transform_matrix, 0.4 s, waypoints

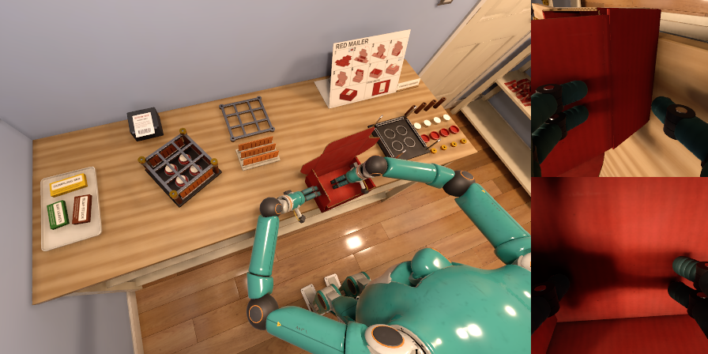R 521 -42 21, 19 3 -98, -7 100 2, 83, tips 0 -51 145, 12 51 147, -12 49 147. L 487 161 92, 13 -81 -57, 1 58 -82, 52, tips 0 35 146, 12 -34 146, -12 -34 147. Base. Camera 275 500 974, 35 -21 -91, -34 -94 8
right matrix: -0.980 -0.067 0.188 0.521 -0.061 0.998 0.035 -0.042 -0.189 0.023 -0.982 0.021; gripper: 0.083; thumb: 0.000 -0.051 0.145; index: 0.012 0.051 0.147; middle: -0.012 0.049 0.147
left matrix: -0.991 0.015 0.131 0.487 -0.099 0.576 -0.811 0.161 -0.087 -0.817 -0.570 0.092; gripper: 0.052; thumb: 0.000 0.035 0.146; index: 0.012 -0.034 0.146; middle: -0.012 -0.034 0.147
base: 0.000 0.000 0.000

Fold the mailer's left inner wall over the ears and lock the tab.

right matrix: -0.980 -0.066 0.186 0.521 -0.064 0.998 0.013 -0.044 -0.187 0.001 -0.982 0.013; gripper: 0.085; thumb: 0.000 -0.051 0.144; index: 0.012 0.053 0.147
left matrix: -0.997 -0.036 0.074 0.497 -0.081 0.579 -0.811 0.150 -0.013 -0.815 -0.580 0.093; gripper: 0.053; thumb: 0.000 0.036 0.146; index: 0.012 -0.035 0.147; middle: -0.012 -0.036 0.146
